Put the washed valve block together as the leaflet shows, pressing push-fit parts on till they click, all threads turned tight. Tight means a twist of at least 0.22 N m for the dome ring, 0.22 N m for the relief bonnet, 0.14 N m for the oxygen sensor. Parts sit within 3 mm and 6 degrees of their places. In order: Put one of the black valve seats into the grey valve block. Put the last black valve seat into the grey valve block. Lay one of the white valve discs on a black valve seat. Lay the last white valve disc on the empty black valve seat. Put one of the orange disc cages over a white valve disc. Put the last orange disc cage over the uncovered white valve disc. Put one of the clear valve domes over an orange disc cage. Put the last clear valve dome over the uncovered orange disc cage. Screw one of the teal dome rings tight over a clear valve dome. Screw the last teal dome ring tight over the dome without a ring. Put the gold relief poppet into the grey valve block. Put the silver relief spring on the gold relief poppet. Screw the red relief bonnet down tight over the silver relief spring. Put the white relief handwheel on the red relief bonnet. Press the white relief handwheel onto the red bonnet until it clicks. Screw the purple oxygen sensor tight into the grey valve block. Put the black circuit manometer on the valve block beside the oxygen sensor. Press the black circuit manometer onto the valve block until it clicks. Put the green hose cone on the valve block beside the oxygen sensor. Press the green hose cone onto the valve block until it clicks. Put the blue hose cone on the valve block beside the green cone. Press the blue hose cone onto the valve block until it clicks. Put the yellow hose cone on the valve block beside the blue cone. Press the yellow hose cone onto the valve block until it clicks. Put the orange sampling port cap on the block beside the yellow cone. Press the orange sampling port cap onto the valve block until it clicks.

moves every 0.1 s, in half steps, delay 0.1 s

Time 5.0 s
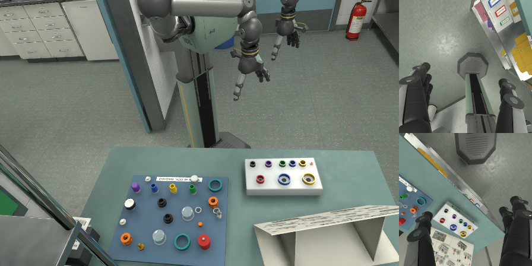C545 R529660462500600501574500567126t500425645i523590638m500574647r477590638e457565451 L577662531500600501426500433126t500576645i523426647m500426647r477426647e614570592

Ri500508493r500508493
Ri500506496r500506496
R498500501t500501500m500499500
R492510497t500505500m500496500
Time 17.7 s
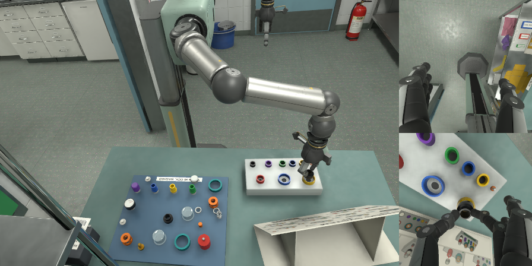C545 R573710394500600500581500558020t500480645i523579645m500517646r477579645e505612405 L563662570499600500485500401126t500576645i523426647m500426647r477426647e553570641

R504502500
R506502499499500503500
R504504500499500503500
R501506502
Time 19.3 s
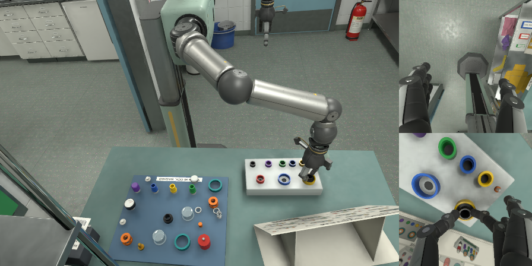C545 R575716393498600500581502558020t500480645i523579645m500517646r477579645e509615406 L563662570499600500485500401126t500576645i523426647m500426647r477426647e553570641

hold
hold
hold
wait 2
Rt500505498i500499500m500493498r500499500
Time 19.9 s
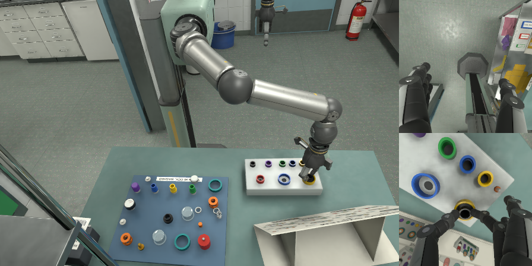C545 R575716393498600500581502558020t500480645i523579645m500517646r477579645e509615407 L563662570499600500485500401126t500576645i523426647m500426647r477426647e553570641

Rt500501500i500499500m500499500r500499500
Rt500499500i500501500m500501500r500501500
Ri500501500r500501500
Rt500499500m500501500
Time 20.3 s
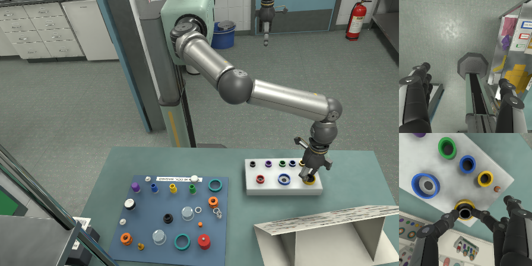C545 R575716393498600500581502558022t500479645i523578645m500518647r477578645e509615407 L563662570499600500485500401126t500576645i523426647m500426647r477426647e553570641

Rt500499500
Rt500495500m500504500
R496498502t500493500i500510494m500507500r500510494
Ri500516490m500508500r500516490
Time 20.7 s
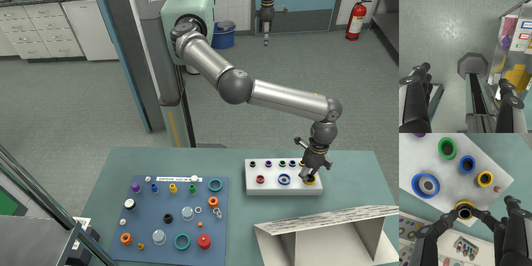C545 R575716393498600500581502558026t500476645i523579645m500520646r477579645e509615407 L563662570499600500485500401126t500576645i523426647m500426647r477426647e553570641

Rt500498500i500517489m500508500r500517489
R499492503t500499500i500512492m500507500r500512492
R497478504t500499500i500509494m500503500r500509494
R487466502500498500500i500506495m500500501r500506495
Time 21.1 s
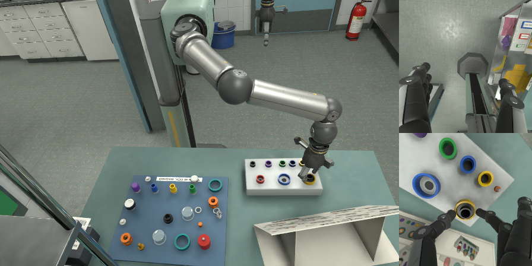C545 R575715393498600500581502558039t500472645i523598633m500528646r477598633e509615406 L563662570499600500485500401126t500576645i523426647m500426647r477426647e553570641

R465466497500494500500m500498500
R435474489500486500500i500502498r500502498
R406486483499474498500i500504497m500499500r500504497
R384496480499464498500
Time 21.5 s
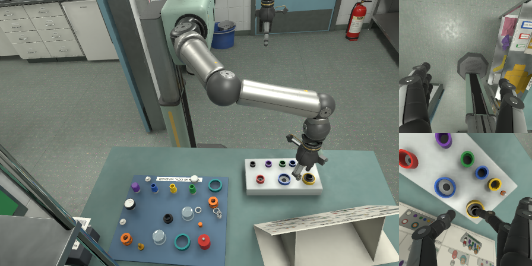C545 R565710391498600500576502565038t500471645i523600632m500527646r477600632e500612403 L563662570499600500485500401126t500576645i523426647m500426647r477426647e553570641

R374502478499458498500i500502498r500502498
R370504478500458500500
R369504480500458500500
R368504479500456500500
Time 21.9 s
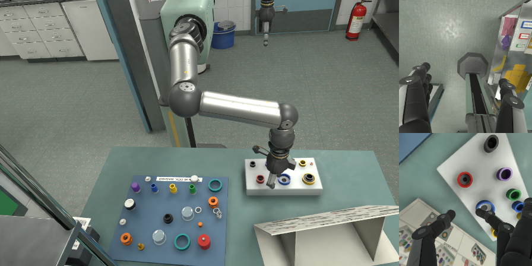C545 R538710386499600500553501585038t500471645i523603629m500527647r477603629e474615398 L563662570499600500485500401126t500576645i523426647m500426647r477426647e553570641

R368506479500456500500
R368506479500458500500
R368506479500458500500e395482530
R368506479500456500500e405450534
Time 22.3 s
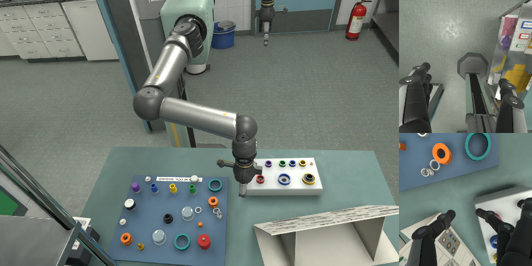C545 R513712382499600500527500596038t500471645i523603629m500527647r477603629e446619402 L563662570499600500485500401126t500576645i523426647m500426647r477426647e553570641

R367506477498456501500e421444538
R372504477499456498500
R370506478499456498500
R370508478499456498500
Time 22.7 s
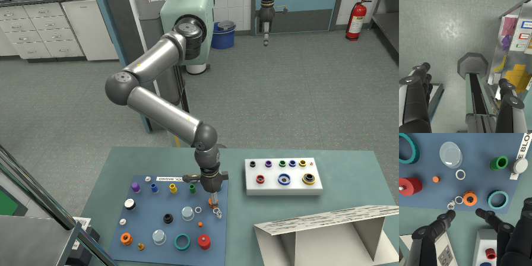C545 R481713376500600500491500600038t500471645i523603629m500527647r477603629e427609411 L563662570499600500485500401126t500576645i523426647m500426647r477426647e553571641

R368508479500456500500e447472543
R372508479500458500500e456478538
R385508482500462500500e471484527
R399512484500468500500
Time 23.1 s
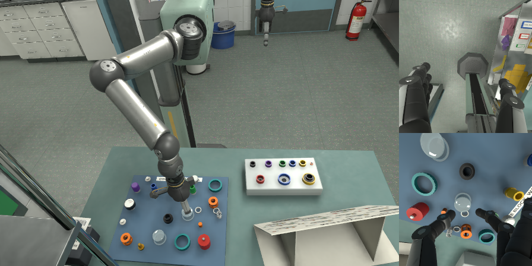C545 R453715371500600500460500592038t500471645i523603629m500527647r477603629e416603420 L563662570499600500485500401126t500576645i523426647m500426647r477426647e553571641

R425520487500480500500
R450524493
R475522499
R491516500
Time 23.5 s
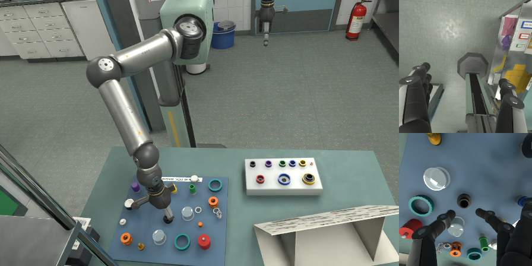C545 R438719368500600501449499586038t500471645i523603629m500527647r477603629e413601422 L563662570499600500485500401126t500576645i523426647m500426647r477426647e554570641

R498508501
hold
R499498503
hold
hold
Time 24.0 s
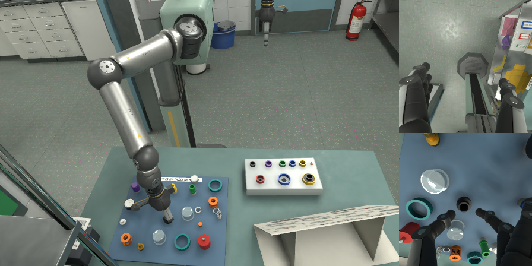C545 R438721368500600501449499586038t500471645i523603629m500527647r477603629e413602422 L563662570499600500485500401126t500576645i523426647m500426647r477426647e554570641

R499498503499498498500
hold
R497498504500500500500
hold
hold
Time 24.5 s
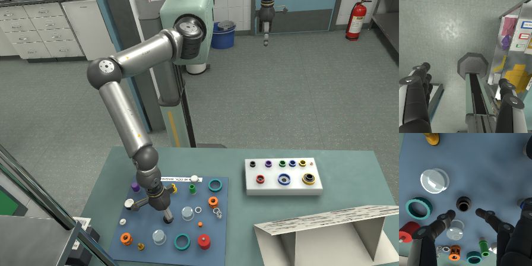C545 R438721368500600501449500586038t500471645i523603629m500527647r477603629e413602422 L563662570499600500485500401126t500576645i523426647m500426647r477426647e554570641

L499500503
R498496501e497508504 L499506503e499508498
Re496512506 L497516504e499518498
Re494512507 L497522504e500524500
Re495514509 L499528503e500530500
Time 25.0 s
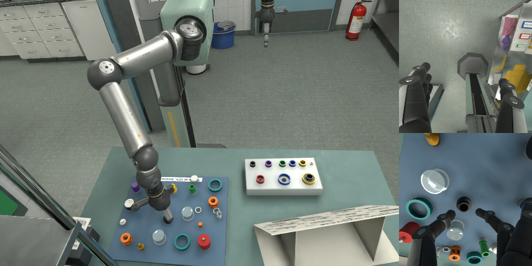C545 R438721368500600501449500586038t500471645i523603629m500527647r477603629e413604423 L563664570499600500485500401126t500576645i523426647m500426647r477426647e553572641

Re495516509 L499534503e499534498
Re495518509 L496534502e499536498
Re495516509 L496532502e502534499
Re497516508 L497530504e502532499
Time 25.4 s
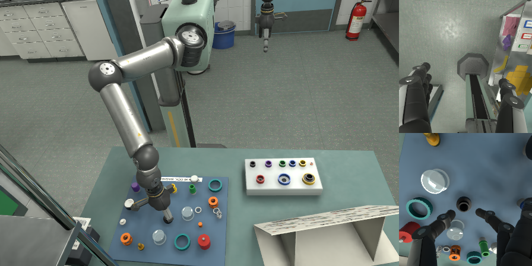C545 R438721368500600501449500586038t500471645i523603629m500527647r477603629e412607425 L563671570499600500485500401126t500576645i523426647m500426647r477426647e553579641

R496500502e498512505 L499524503e500524500
Re499510503 L499516503e499518498
L499508503
hold
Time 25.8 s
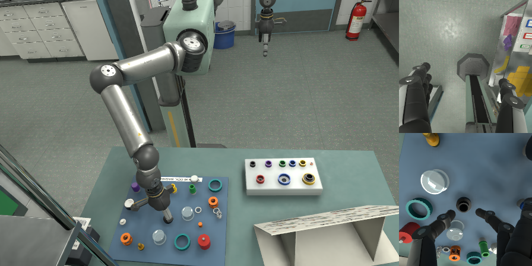C545 R438721368500600501449500586038t500471645i523603629m500527647r477603629e411610426 L563676570499600500485500401126t500576645i523426647m500426647r477426647e553585641

hold
hold
hold
R499510498498500501500
R498520496
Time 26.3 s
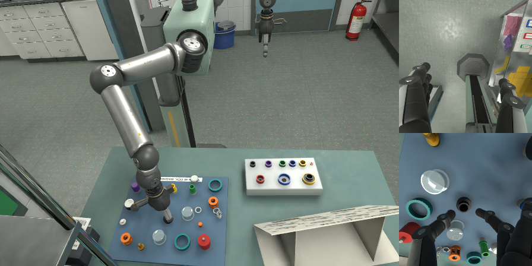C545 R438721368500600501449500586038t500471645i523603629m500527647r477603629e411610426 L563677570499600500485500401126t500576645i523426647m500426647r477426647e554585641

R499522498
R500518500
R499510503
hold
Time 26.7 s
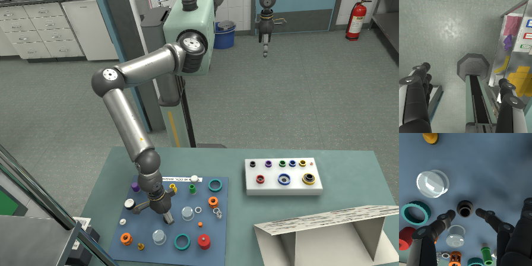C545 R438726367500600500449500586038t500471645i523603629m500527647r477603629e412612424 L563677570499600500485500401126t500576645i523426647m500426647r477426647e554585641

hold
Rt500502500m500498500
R498498501t500505500m500495500
Rm500495500
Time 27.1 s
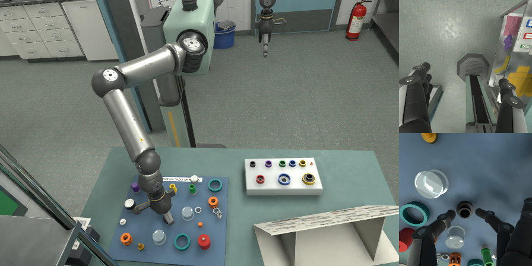C545 R438726368500600500449500586037t500472645i523603629m500526647r477603629e412612424 L563677571499600500485500401126t500576645i523426647m500426647r477426647e554585641

Rt500505500m500495500
Rt500505500m500495500
Rt500505500m500495500
Rt500505500m500495500
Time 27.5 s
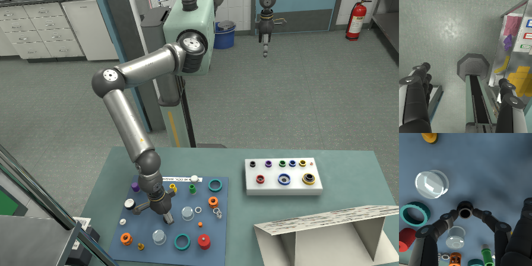C545 R438726367500600500449500586025t500478645i523603629m500520647r477603629e412612424 L563677570499600500485500401126t500576645i523426647m500426647r477426647e554585641

Rt500502500m500498500
Rt500503499i500499501m500495498r500499501
Rt500506498i500495504m500490496r500495504
Rt500508497i500494505m500486495r500494505
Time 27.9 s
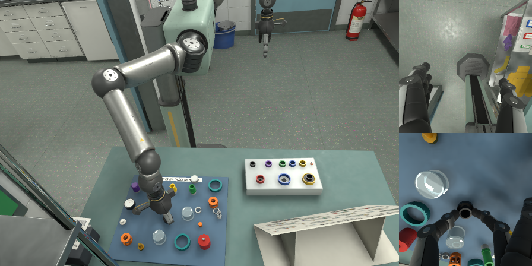C545 R438726367500600500449500586022t500480645i523602630m500519647r477602630e412612424 L563677570499600500485500401126t500576645i523426647m500426647r477426647e554585641

Ri500494505r500494505
Rt500509497i500494505r500494505
Ri500494505r500494505
Ri500493505r500493505
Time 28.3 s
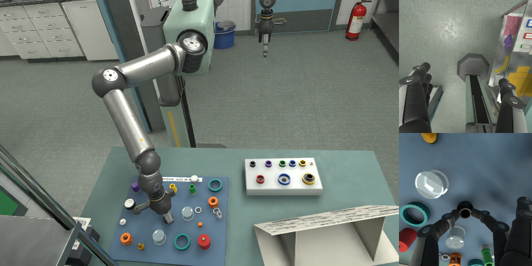C545 R438726367500600500449500586020t500480645i523595636m500518646r477595636e412612424 L563677570499600500485500401126t500576645i523426647m500426647r477426647e554585641

R499496503i500494504r500494504
R504482503
R512464506i500496502r500496502
R532446511i500496502r500496502
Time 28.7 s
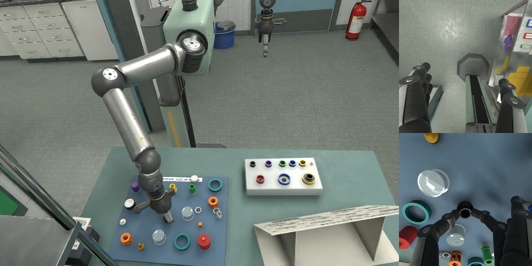C545 R438724367500600500449500586020t500480645i523588640m500518646r477588640e412612425 L563677570499600500485500401126t500576645i523426647m500426647r477426647e554585641

R557440517i500496502r500496502e504482503
R589456524i500495502r500495502e513496490
R616476529e527508472
R628486532i500495502r500495502e540516459
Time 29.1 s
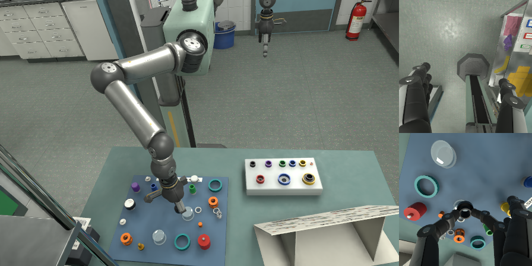C545 R454714371500600500449500586020t500480645i523582643m500518646r477582643e413608425 L563677571499600500485500401126t500576645i523426647m500426647r477426647e554586641

R633488532500500500500
R631488533498500501500e567502450
R627486535e576498451 L497498504
R630486536e582504450
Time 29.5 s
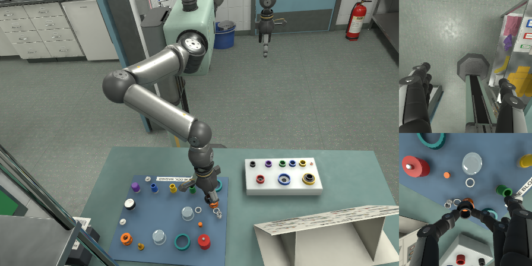C545 R483712378499600499449500586020t500480645i523579644m500518646r477579644e424610415 L563677570499600500485500401126t500576645i523426647m500426647r477426647e554585641

R632486535e592504452
R632488535e603504456
R626488533e604516462
R601490525e582526472
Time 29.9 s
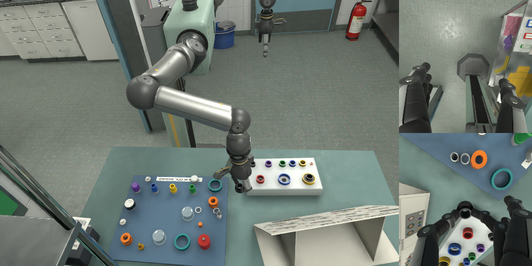C545 R512710385499600500449500586020t500480645i523579644m500518646r477579644e444611405 L563677570499600500485500401126t500576645i523426647m500426647r477426647e553585641

R574492520e561536480
R561490516e550546483
R559490516499498498500e553554486
R548494513e544538490 Le502502499
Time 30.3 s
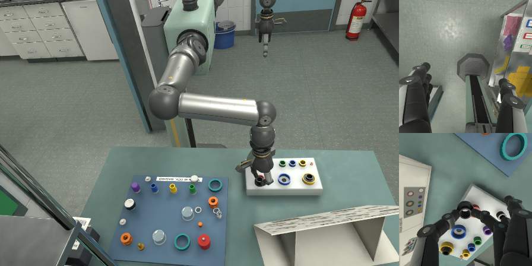C545 R529709389500600500449500586020t500480645i523579644m500518646r477579644e458618400 L563677570499600500485500401126t500576645i523426647m500426647r477426647e553585641

R531496510e531514496
R520496506e523504498
R516494506e521500499
R514494507
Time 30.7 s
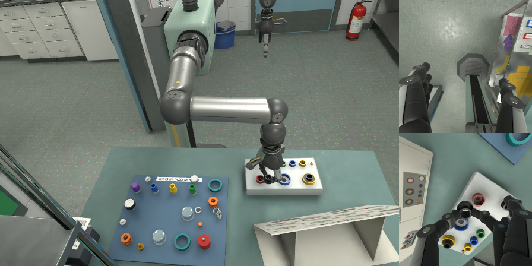C545 R536708390499600500449500586020t500480645i523579644m500518646r477579644e465622399 L563677570499600500485500401126t500576645i523426647m500426647r477426647e553586641

R516498510e522490500
R520496508e528474502
R520496508e529462504
R518496509e528454507
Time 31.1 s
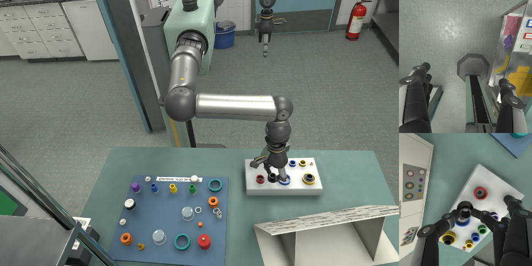C545 R540708391499600500449500586020t500480645i523579644m500518646r477579644e470620399 L563677570499600500485500401126t500576645i523426647m500426647r477426647e553585641

R515496508
R515496508
R524496509502500499500
R539500512
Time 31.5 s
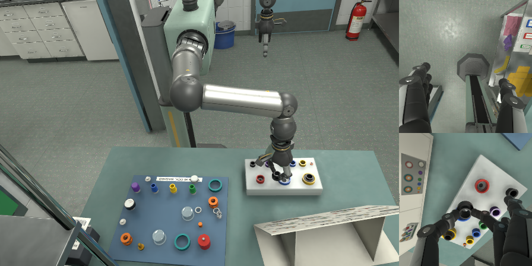C545 R545708393500600499449500586020t500480645i523579644m500518646r477579644e475612400 L563677570499600500485500401126t500576645i523426647m500426647r477426647e553585641

R544506514
R530512512
R512514506
R499508503
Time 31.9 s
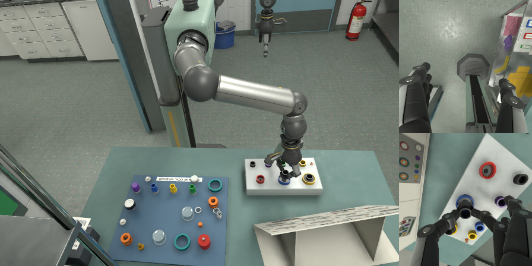C545 R553710394500600500449500586020t500480645i523579644m500518646r477579644e485606402 L563677571499600500485500401126t500576645i523426647m500426647r477426647e553585641

hold
hold
hold
hold
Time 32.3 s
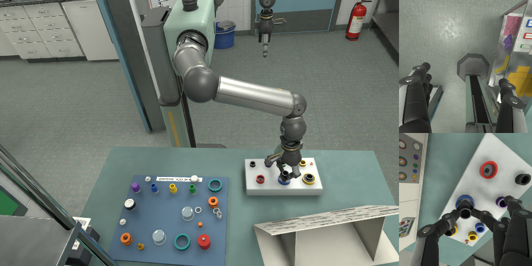C545 R552711394500600500449500586020t500480645i523579644m500518646r477579644e485607402 L563677570499600500485500401126t500576645i523426647m500426647r477426647e553585641

hold
hold
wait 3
R496496502
hold
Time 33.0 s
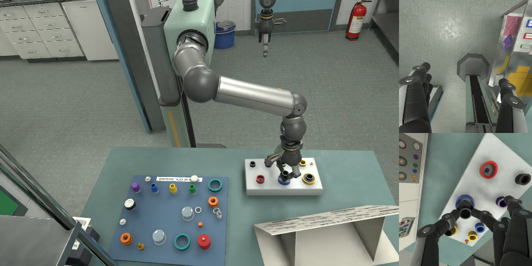C545 R552711394500600500449500586020t500480645i523579644m500518646r477579644e485607402 L563677570499600500485500401126t500576645i523426647m500426647r477426647e553585641

hold
hold
R498498501501500502500
R498502501504500503500
R498504501
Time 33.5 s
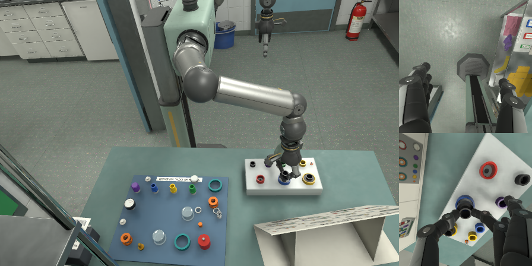C545 R552711394500600500449500586020t500480645i523579644m500518646r477579644e485606402 L563677570499600500485500401126t500576645i523426647m500426647r477426647e553585641

R497506499502500499500
R496506502502500499500
R497508504
R499508503
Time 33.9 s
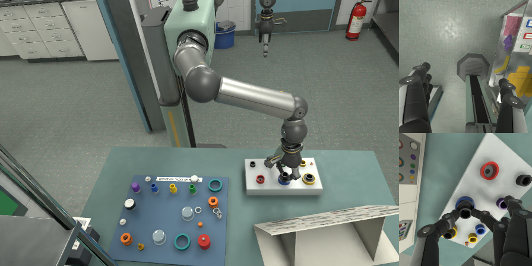C545 R552713394499600502449498586020t500480645i523579644m500518646r477579644e486607402 L563677570499600500485500401126t500576645i523426647m500426647r477426647e553585641

R499508503
R497508504
R496508502
R496508502
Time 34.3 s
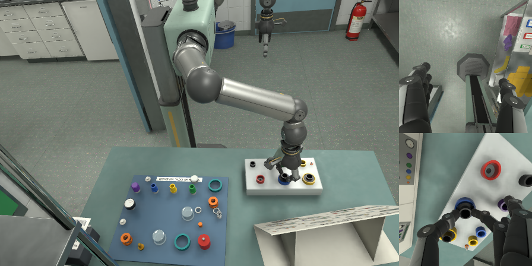C545 R552715394499600502449498586020t500480645i523579644m500518646r477579644e487608402 L563677570499600500485500401126t500576645i523426647m500426647r477426647e553585641

R499508503
R497498504
hold
R498498501
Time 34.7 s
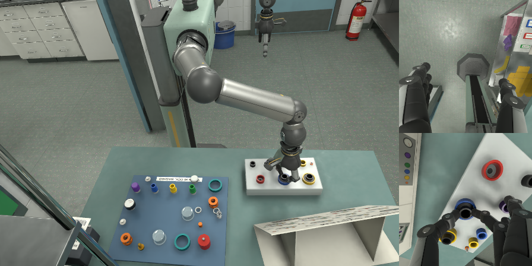C545 R552716394499600502449498586019t500481644i523579644m500518647r477579644e487608402 L563677571499600500485500401126t500576645i523426647m500426647r477426647e553585641

hold
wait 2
Rt500507498i500499501m500489496r500499501
Rt500503499m500495498
Rt500499500i500500499m500501500r500500499
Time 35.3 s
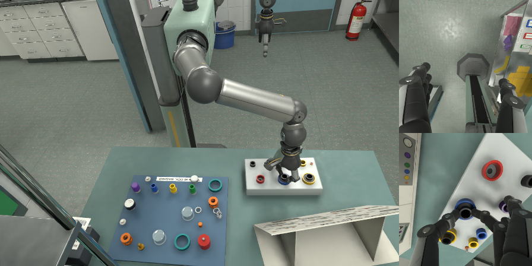C545 R552716394499600502449498586020t500481644i523579645m500518647r477579645e487608402 L563677570499600500485500401126t500576645i523426647m500426647r477426647e553585641

Ri500500499r500500499
Rt500499500
Rt500499500i500501500m500500499r500501500
Rt500497500m500502500
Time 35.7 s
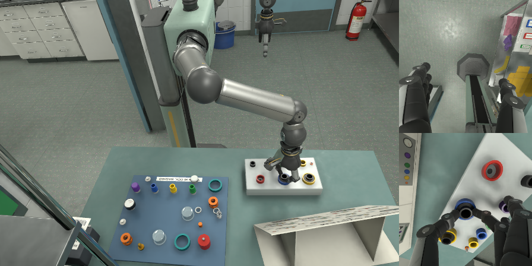C545 R552716394499600502449498586023t500480644i523578644m500520647r477578644e487608402 L563677570499600500485500401126t500576645i523426647m500426647r477426647e553585641

Rt500493500i500506498m500506500r500506498
Rt500492500i500514492m500505500r500514492
Rt500496500i500516490m500503500r500516490
R499496503t500501500i500518487m500498500r500518487
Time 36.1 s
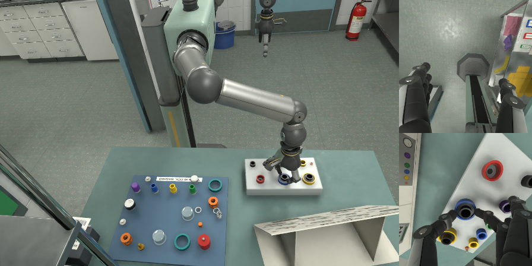C545 R552716394499600502449498586033t500474645i523588640m500525647r477588640e487608402 L563677570499600500485500401126t500576645i523426647m500426647r477426647e553585641

R497484504t500504500m500495500
R496472502m500496500
R480466496t500502500i500502498m500496499r500502498
R461468492500502500500t500499500i500501499m500499500r500501499
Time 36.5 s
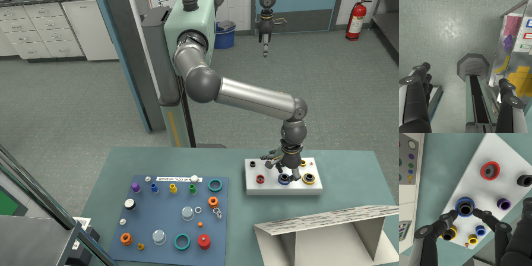C545 R552713394499600502449498586027t500476644i523602629m500521647r477602629e486607402 L563677570499600500485500401126t500576645i523426647m500426647r477426647e553585641

R459478493500504500500t500500501m500499500
R467492496498504501500t500503499i500499501m500494498r500499501e467524491
R474498497498504501500t500500501i500501500m500501500r500501500e474528492
R478498495t500501500
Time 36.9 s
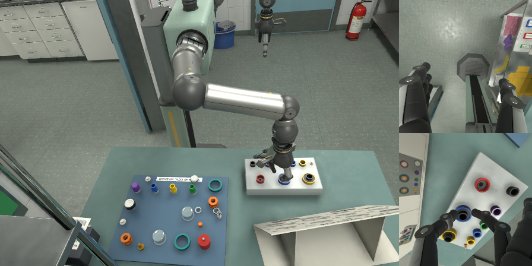C545 R544710392499600502451498587023t500477644i523602629m500518646r477602629e477611400 L563677570499600500485500401126t500576645i523426647m500426647r477426647e553585641

R477498498500502500500m500503501
R475496499500504500500
R474498497
R476498496498502501500e479524497
